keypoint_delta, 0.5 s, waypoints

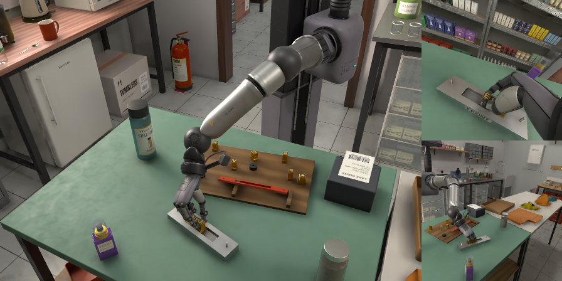R -63 707 621, 34 87 -35, -72 1 -69, 5, tips 13 26 105, 14 50 106, 6 37 54, -8 36 48. Base. Camera 749, -3 59 80, 100 5 0

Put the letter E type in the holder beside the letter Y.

R500505501496500497503500504t502509498i500492498m500500500r500500500 B500500500
